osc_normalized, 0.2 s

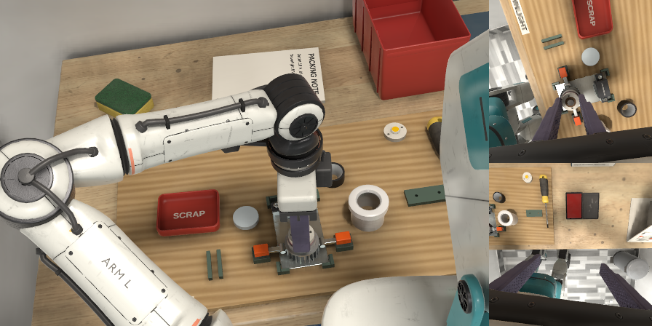R 326 -180 263, 0 0 -100, 0 -100 0, 128. L 343 193 66, 0 0 -100, 100 3 0, 36. Camera -187 160 871, 63 12 -77, 5 -99 -11

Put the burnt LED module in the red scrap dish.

[0.000, 0.000, 0.000, 0.000, 0.000, 0.000, -1.00, 0.000, 0.000, 0.014, 0.000, 0.000, 0.000, 1.00]
